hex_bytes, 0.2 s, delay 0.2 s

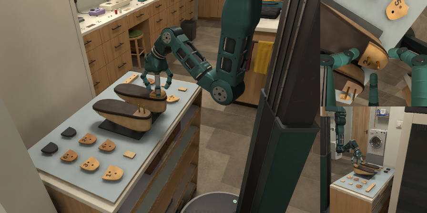R -35 524 892, 0 100 0, 89 0 -45, 65, tips 0 -41 152, 35 20 152, -36 21 152. Base. Camera 664, -3 57 82, 100 5 0

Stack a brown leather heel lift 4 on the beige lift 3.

9AC6A57A981180C82B8D8800800800800800800800800800800800800
